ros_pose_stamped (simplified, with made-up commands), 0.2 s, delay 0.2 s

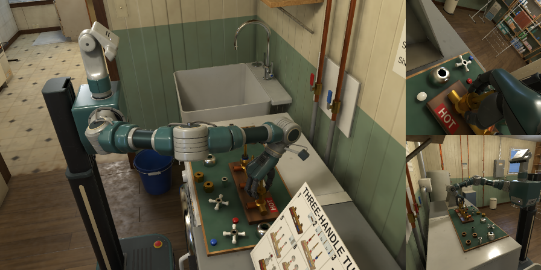R 549 -336 101, 0 0 -100, -92 -38 0, 34, tips 11 21 124, 24 70 125, 6 70 124, -10 41 57, -22 41 52. Base. Camera 296 -1163 903, 8 83 -55, 99 -13 -6
pose: {position: {x: 0.5494, y: -0.3356, z: 0.1012}, orientation: {x: -0.831, y: 0.556, z: 0.000, w: 0.002}}
gripper: {position: 0.0341}
thumb: {thumb_x: 0.0106, thumb_y: 0.0205, thumb_z: 0.1240}
index: {index_x: 0.0235, index_y: 0.0697, index_z: 0.1248}
middle: {middle_x: 0.0061, middle_y: 0.0695, middle_z: 0.1244}
ring: {ring_x: -0.0100, ring_y: 0.0414, ring_z: 0.0568}
little: {little_x: -0.0222, little_y: 0.0410, little_z: 0.0517}
base: {forward: 0.0000, left: 0.0000, turn_left: 0.000}

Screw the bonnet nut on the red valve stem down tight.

pose: {position: {x: 0.5489, y: -0.3364, z: 0.1011}, orientation: {x: -0.966, y: 0.259, z: 0.002, w: 0.002}}
gripper: {position: 0.0407}
thumb: {thumb_x: 0.0123, thumb_y: 0.0176, thumb_z: 0.1240}
index: {index_x: 0.0235, index_y: 0.0727, index_z: 0.1248}
middle: {middle_x: 0.0061, middle_y: 0.0730, middle_z: 0.1246}
ring: {ring_x: -0.0102, ring_y: 0.0408, ring_z: 0.0565}
little: {little_x: -0.0213, little_y: 0.0413, little_z: 0.0515}
base: {forward: -0.0001, left: 0.0000, turn_left: 0.000}
